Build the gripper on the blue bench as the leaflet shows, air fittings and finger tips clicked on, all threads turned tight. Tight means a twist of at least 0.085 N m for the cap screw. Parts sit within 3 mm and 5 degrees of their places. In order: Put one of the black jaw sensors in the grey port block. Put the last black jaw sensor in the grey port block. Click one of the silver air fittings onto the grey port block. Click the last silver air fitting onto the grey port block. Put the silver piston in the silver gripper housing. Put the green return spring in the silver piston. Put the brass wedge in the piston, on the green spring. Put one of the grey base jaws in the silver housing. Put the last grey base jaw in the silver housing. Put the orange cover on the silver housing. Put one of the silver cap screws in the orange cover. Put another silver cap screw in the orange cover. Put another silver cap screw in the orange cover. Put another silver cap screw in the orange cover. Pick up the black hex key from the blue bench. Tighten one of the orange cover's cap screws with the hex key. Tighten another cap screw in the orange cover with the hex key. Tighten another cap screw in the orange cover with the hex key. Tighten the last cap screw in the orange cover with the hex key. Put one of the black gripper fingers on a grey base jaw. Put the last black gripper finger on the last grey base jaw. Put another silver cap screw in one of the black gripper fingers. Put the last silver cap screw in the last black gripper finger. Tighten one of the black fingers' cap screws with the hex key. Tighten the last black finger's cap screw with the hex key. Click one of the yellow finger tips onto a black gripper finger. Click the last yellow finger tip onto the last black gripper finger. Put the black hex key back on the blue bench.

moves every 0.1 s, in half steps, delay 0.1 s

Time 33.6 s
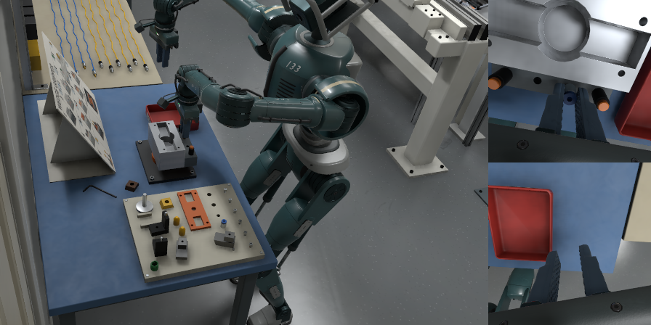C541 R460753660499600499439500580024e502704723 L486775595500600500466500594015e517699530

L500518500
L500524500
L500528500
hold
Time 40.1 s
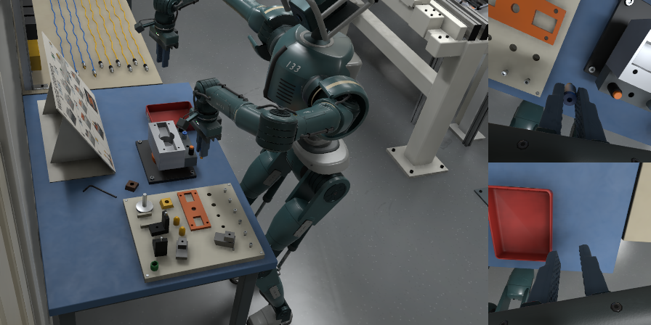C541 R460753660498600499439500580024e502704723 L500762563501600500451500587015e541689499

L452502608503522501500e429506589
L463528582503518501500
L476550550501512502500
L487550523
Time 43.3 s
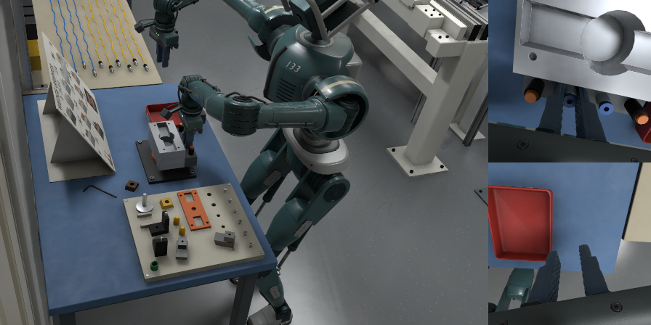C541 R460753660499600499440500580024e502704723 L490777586500600500466500594015e521698521

hold
hold
L500498500
L500500500500500500510
L500500500500500500505
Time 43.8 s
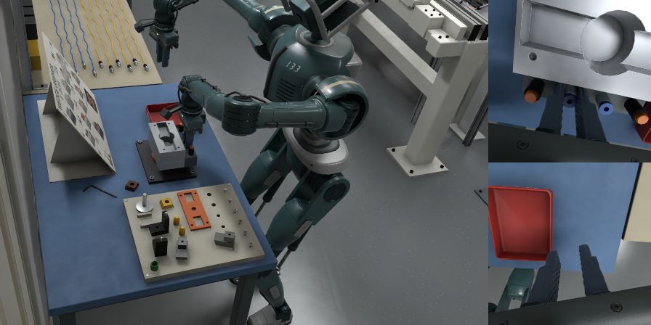C541 R460753660498600499439500580024e502704723 L490777586500600500466500594016e521698522

hold
hold
hold
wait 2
L500484500
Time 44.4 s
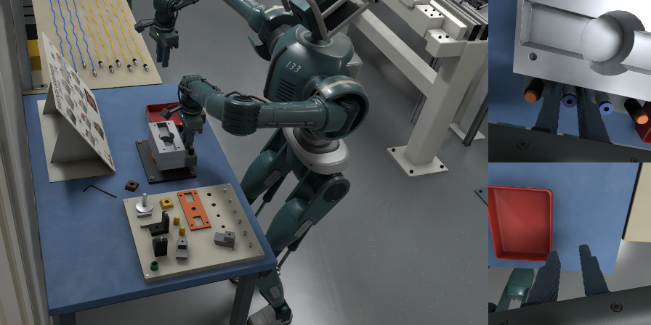C541 R460753660499600499439500580024e502704723 L490777586500600500466500594020e521698522

L500466500
L497450495500498500500
L494444483500494500503
L479456450500482500500
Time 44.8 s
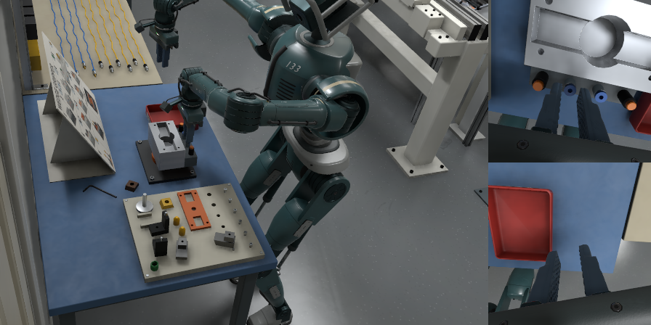C541 R460753660499600499439500580024e502704723 L489769585500600500465500594020e522695521

L464472417500470500500e531486455
L454486398500462500500e533494451
L451496388500456500500e531502455
L448502383500456500500e530508458
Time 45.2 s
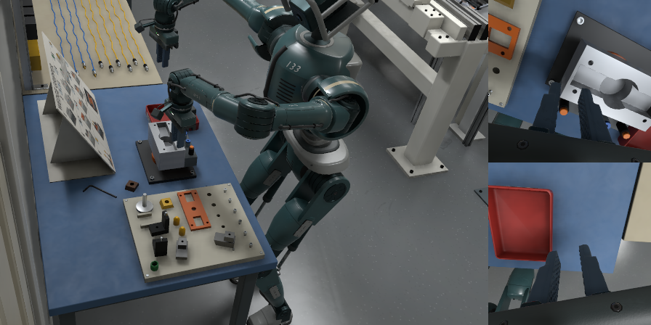C541 R460753660499600499439500580024e502704723 L481763566500600501443499582023e528692512

L449508380500456500500e522510468
L451512383498456501500e517514476
L451516388498456501500
L456526401498462501500
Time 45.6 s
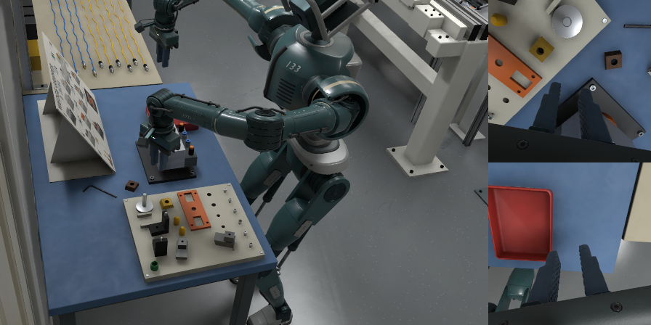C541 R460753660499600499439500580024e502704723 L470765541500600500419500559023e534694504

L466536421498470501500
L482540455498484501500
L493534486500494500500
L497518499
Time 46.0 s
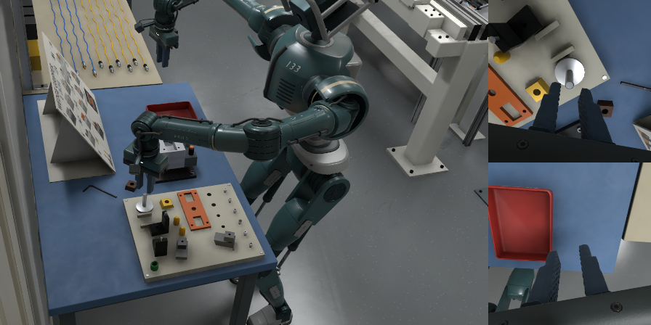C541 R460753660499600499439500580024e502704723 L464773526500600500410500543023e534700503

hold
hold
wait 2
L502508499
L502516499
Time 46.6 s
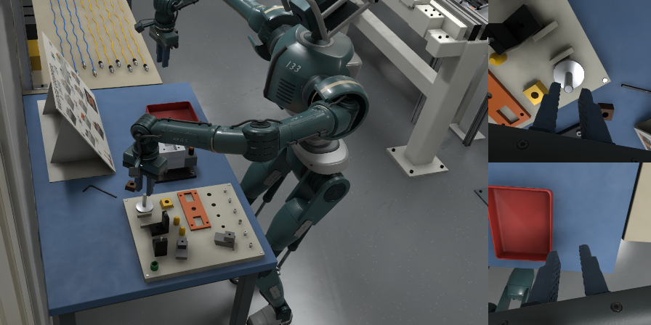C541 R460753660499600499439500580024e502704723 L464774526500600500409500542023e533702503

L502526499
L501528502
L501522502
L500510500500500500477
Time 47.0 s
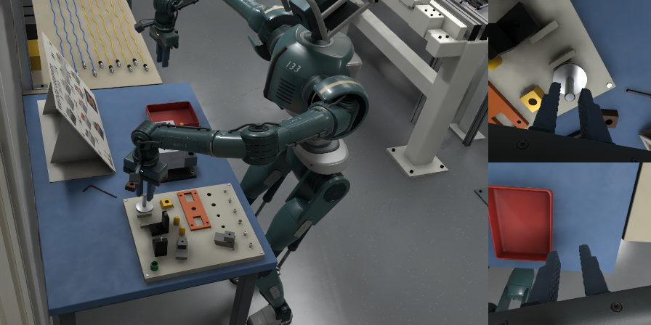C541 R460753660499600499439500580024e502704723 L464780527500600500409500542023e533704503

L500504500
hold
hold
hold
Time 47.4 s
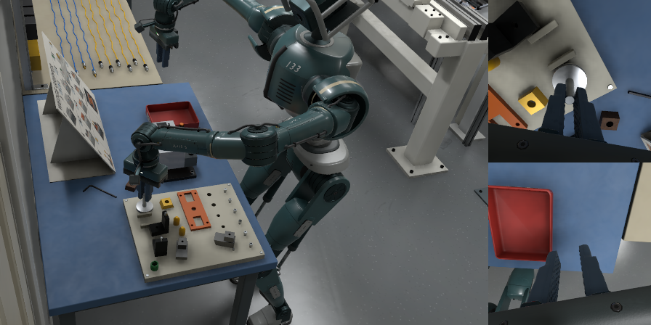C541 R460753660499600499439500580024e502704723 L464781526500600500409500542011e533705503

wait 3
L500480500e501482502
L501456502500502500500
L501428515500506500500
L504412534500512500500
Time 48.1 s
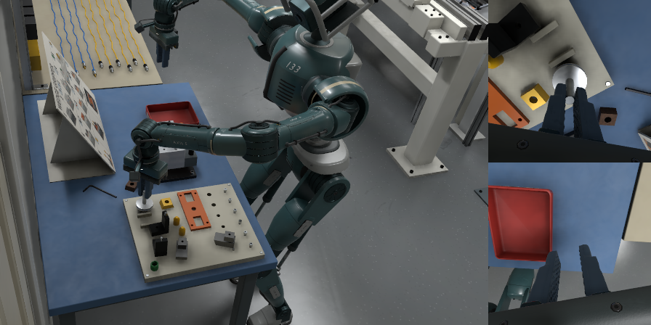C541 R460753660499600499439500580024e502704723 L464776527500600500410500543011e533702503

L510420571500528500500
L517436608500542500500e482458532
L519454629500548500500
L520464634500550500500
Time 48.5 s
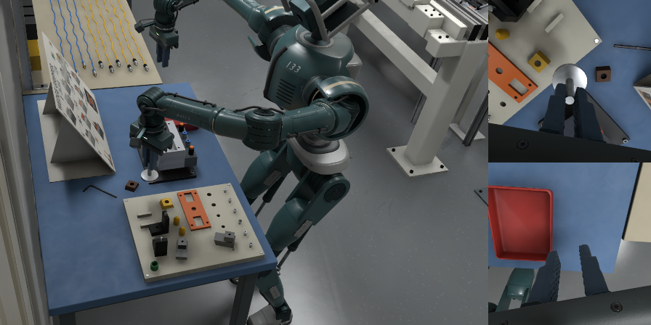C541 R460753660499600499439500580024e502704723 L466759541500600500420500560011e532693506

L520474636500552500500
L520482634500552500500e462488567
L518496619502546499500e466494565
L515510598502536499500e472506555
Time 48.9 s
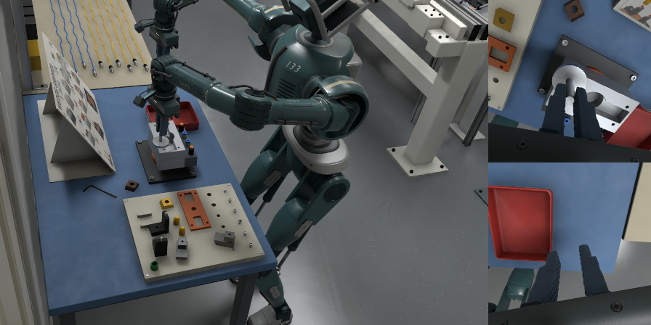C541 R460753660499600499439500580024e502704723 L471753571500600500449500586011e525689519

L510526558500522500500e482514534
L502532521500510500500e489514514
L499520503
L500506500
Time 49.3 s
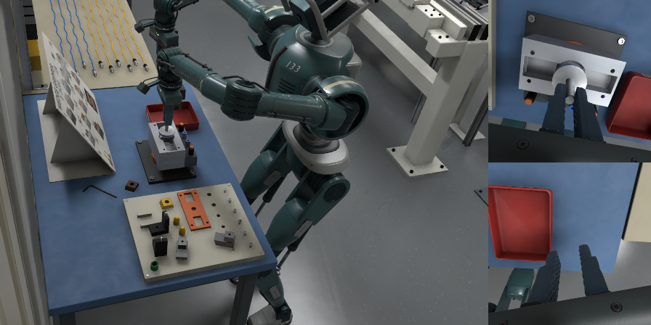C541 R460753660499600499439500580024e502704723 L473758585500600500466500594011e520691527

hold
hold
L500502500
L500506500
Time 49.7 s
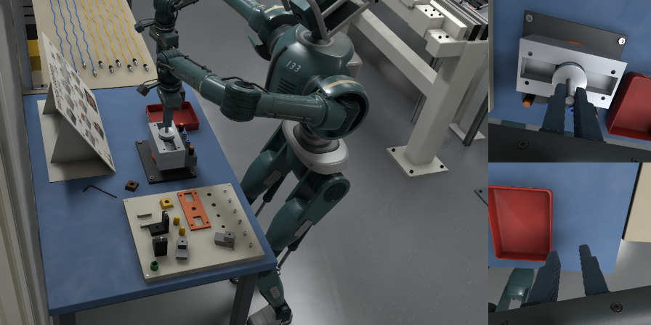C541 R460753660499600499439500580024e502704723 L473759585500600500467500594011e520692527

L500508500
L502508499
L502508499
L500506500
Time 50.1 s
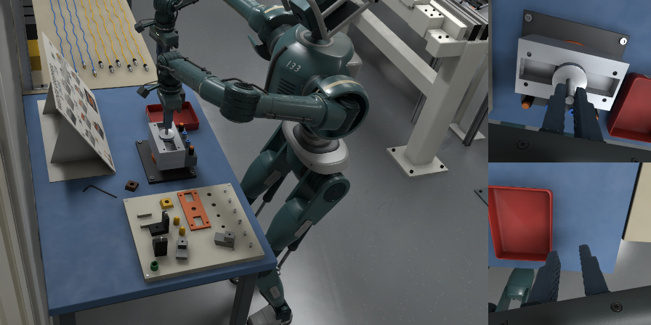C541 R460753660499600499439500580024e502704723 L473760585500600500466500594011e520692527

L500504500
hold
hold
hold
L500518500
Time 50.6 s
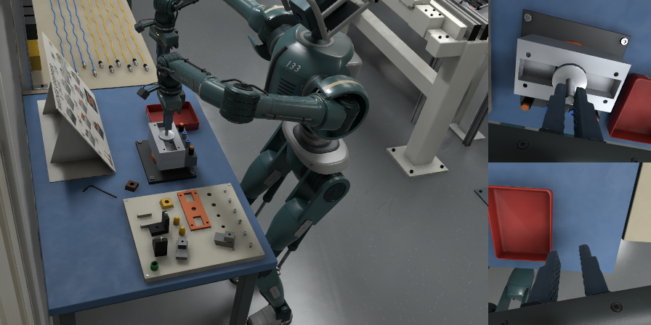C541 R460753660499600499439500580024e502704723 L473761585500600500466500594011e519693527

L500536500
L500542500
L500538500
L500526500
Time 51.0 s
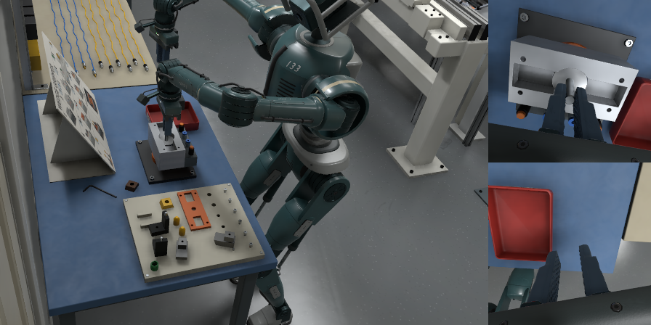C541 R460753660499600499439500580024e502704723 L473768585500600500466500594011e519696527

L500514500
L500506500
hold
hold
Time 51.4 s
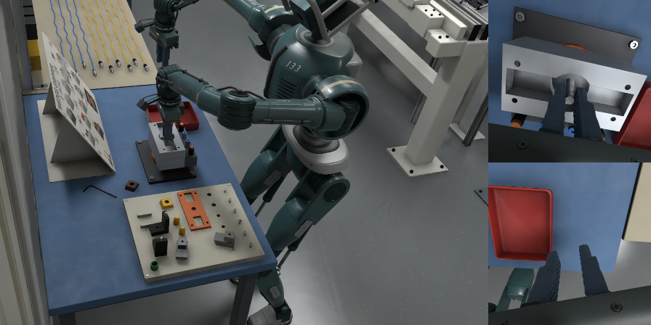C541 R460753660498600499439500580024e502704723 L473771585500600500466500594011e518698527

L500504500501500502510
L500504500501500502505
hold
hold
hold
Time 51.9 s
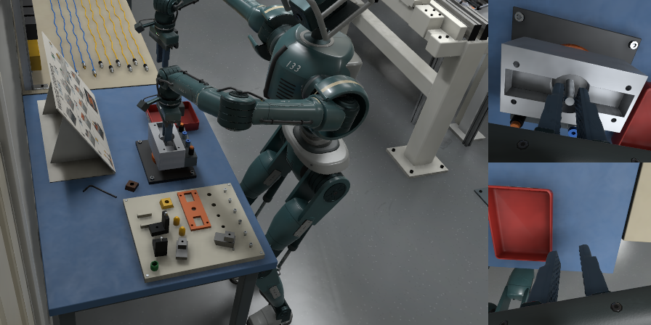C541 R460753660499600499439500580024e502704723 L473772585499600500466499594016e518699527

hold
L500480500
L499462498e504474503
L500450491500496500500
L501448475500492500500
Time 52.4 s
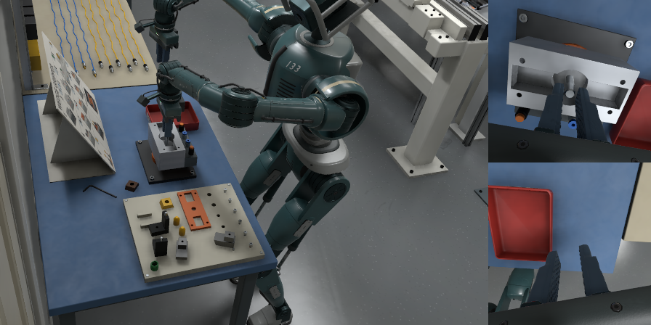C541 R460753660499600499439500580024e502704723 L473766585499600500466499594016e519696527

L503460436500482500500
L503480397500472500515
L505494374499466498500e549494421
L505502369499466498500e554496425
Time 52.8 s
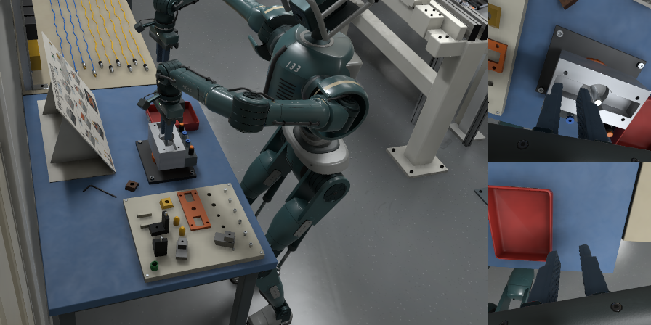C541 R460753660499600499439500580024e502704723 L474759568499600500451499587023e525692517

L504506368500464500500e557504428
L506510367500464500500e555510436
L506512364499464498500e553508446
L506512367499464498500e550510454
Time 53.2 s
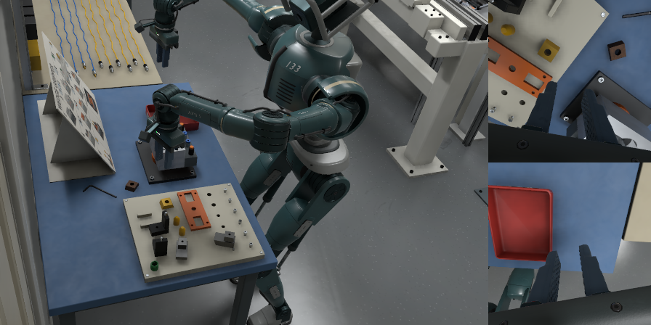C541 R460753660499600499439500580024e502704723 L475761538499600500429499571031e537692501

L505514369500464500500e544516459
L506518367500464500500e541516466
L504520368500464500500
L504522368500464500500
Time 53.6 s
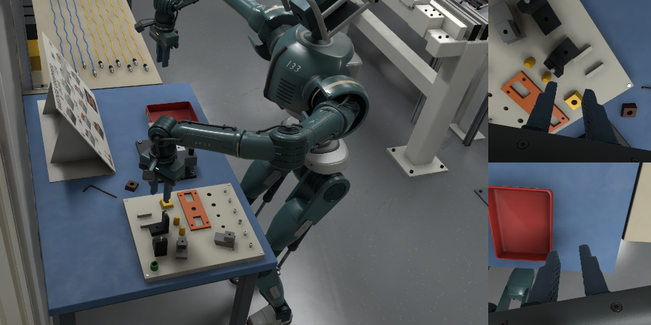C541 R460753660498600499439500580024e502704723 L476764509500600501413499549031e547695492

L505528369499466498500
L504536377497468499500
L504554399498472501500e493528499
L502568429498480501500
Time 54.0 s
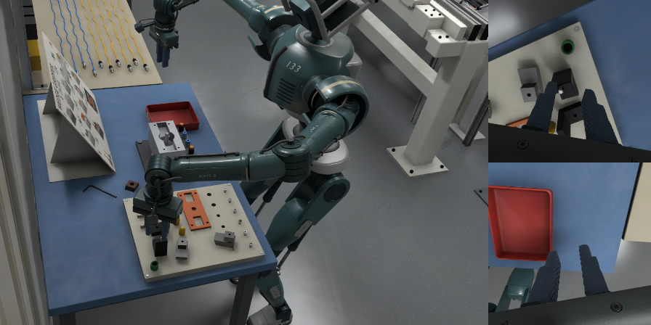C541 R460753660498600499439500580024e502704723 L477771481500600501403500524031e551702489

L499560462498490501500
L498544488
L498522501
hold
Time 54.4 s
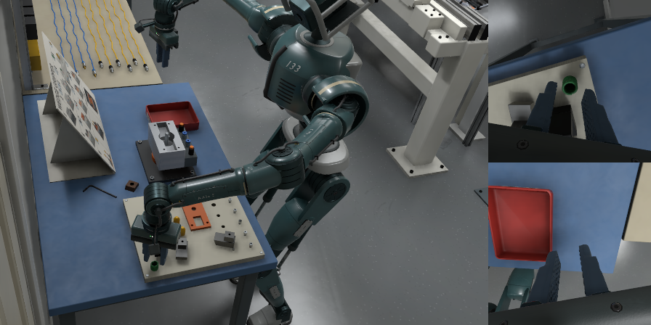C541 R460753660498600499439500580024e502704723 L477783474500600501402500518031e548708489

hold
hold
L500508500
L500514500
L500516500
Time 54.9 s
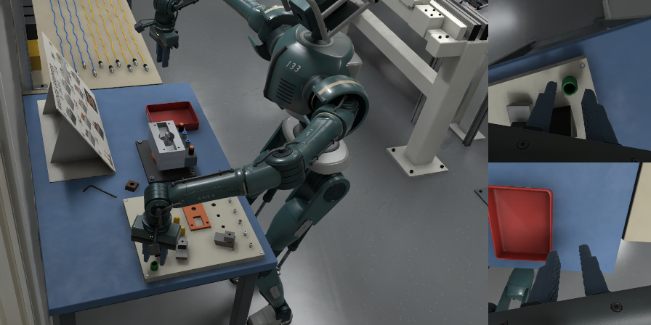C541 R460753660499600499439500580024e502704723 L477784474500600500402500518031e548709489

L498512501
L498510501
L500508500500500500469
hold
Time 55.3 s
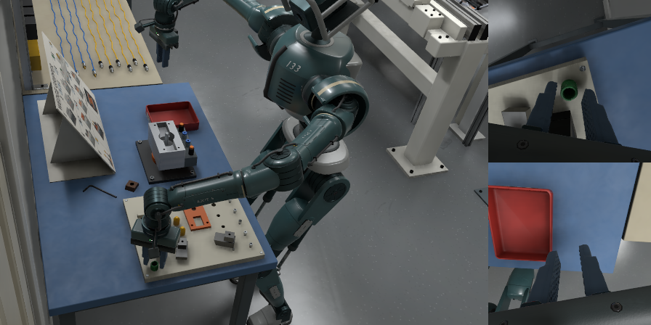C541 R460753660499600499439500580024e502704723 L477787474500600500402500518031e548710490

hold
hold
hold
hold
L500478500
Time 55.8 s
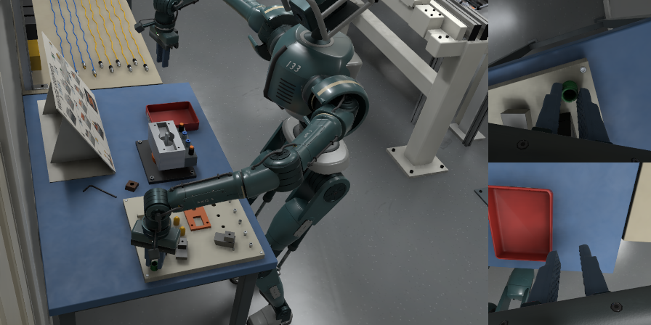C541 R460753660499600499439500580024e502704723 L477787474500600500402500518019e548711490

L499454503
L499422516500504500500
L500400534500508500500e513444495
L498408566500518500500
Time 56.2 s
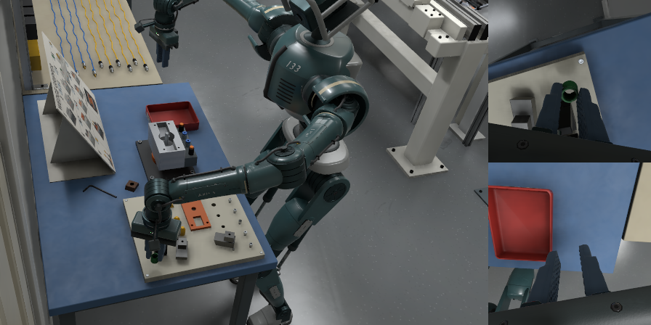C541 R460753660499600499439500580024e502704723 L477777476499600500402499519019e550706489

L496430597502526499500
L495452613501530497500
L494466624501534497500e488472515
L495478626500534500500e479474520
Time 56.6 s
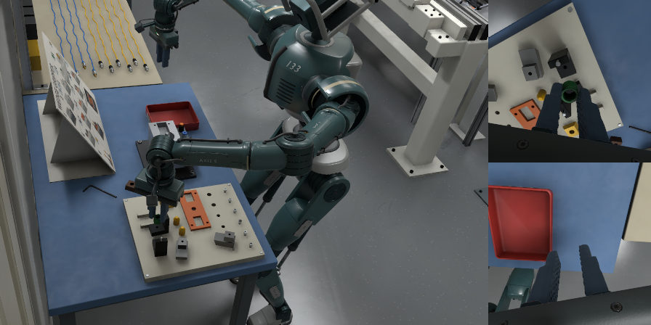C541 R460753660499600499439500580024e502704723 L476761495500600500407500536019e551696489

L494482629500534500500e468482525
L493486627502534499500e464486530
L493488627502534499500e458486537
L494490629500536500500e455486543
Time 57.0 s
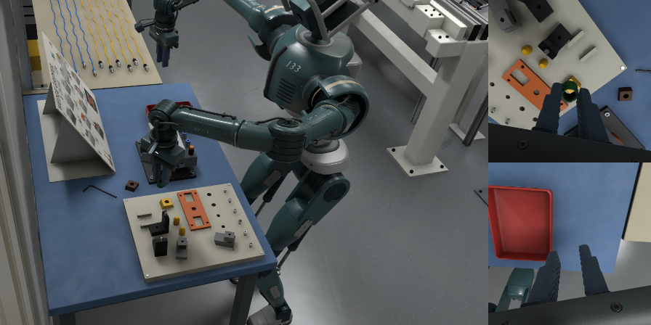C541 R460753660498600499439500580024e502704723 L475757523500600500419500559019e545692495

L495492631500536500500e451490550
L494496629502534499500e450492555
L494498629502534499500e447496563
L495500626501534502500e448498570
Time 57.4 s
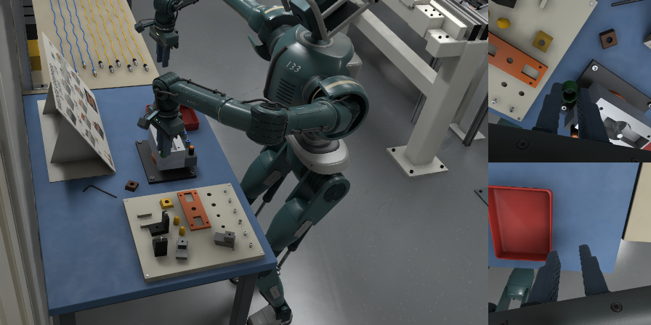C541 R460753660498600499439500580024e502704723 L474755551500600500438500579019e533689506

L494504624501534502500e451502575
L495516613500530500500e458510571
L497526589500524500500e465516563
L498532553503516501500
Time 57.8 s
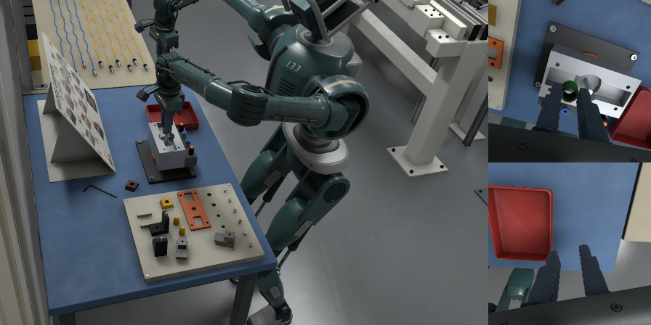C541 R460753660499600499439500580024e502704723 L473756578500600500459500591019e522690522

L498530519
L502520504
hold
hold
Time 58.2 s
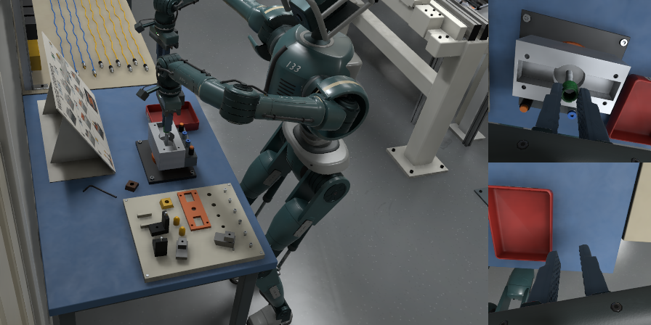C541 R460753660499600499439500580024e502704723 L473762585500600501466499594019e519693527

hold
L499502498
L500506500497500499500
L500508500
L500508500500500500500
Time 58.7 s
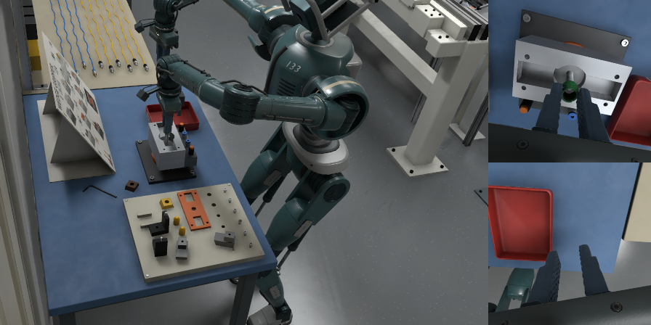C541 R460753660499600499439500580024e502704723 L473763585500600500466500594019e519694527

L500508500
L500508500
hold
hold
